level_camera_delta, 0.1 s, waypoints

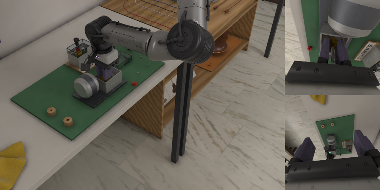R -407 463 750, 0 100 0, -79 0 62, 94. L -139 757 965, 0 100 0, -79 0 61, 17. Camera 833, -1 67 75, 100 1 0

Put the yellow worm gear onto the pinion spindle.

R500500500 L500499500500500502502
